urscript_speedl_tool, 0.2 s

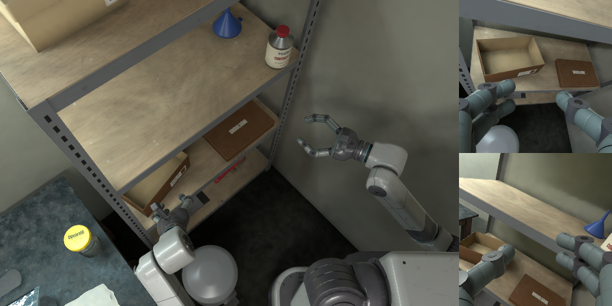R 240 883 507, -86 17 47, 38 -40 84, 44, tips 0 -31 146, 12 30 147, -12 30 147. L -142 991 321, -16 69 70, 81 -31 50, 43, tips 0 31 146, 12 -29 147, -12 -29 147. Camera 2018, 2 90 44, 100 -2 0

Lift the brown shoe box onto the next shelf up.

speedl(in_tool([-0.086, -0.036, 0.018, 0.01, -0.02, 0.04]), a=5) # right
rq_move(166) # right
set_thumb([0.000, 0.000, 0.000]) # right
set_index([0.000, 0.000, 0.000]) # right
set_middle([0.000, 0.000, 0.000]) # right
speedl(in_tool([-0.059, -0.031, 0.063, 0.05, -0.02, 0.04]), a=5) # left
rq_move(167) # left
set_thumb([0.000, 0.000, 0.000]) # left
set_index([0.000, 0.000, 0.000]) # left
set_middle([0.000, 0.000, 0.000]) # left
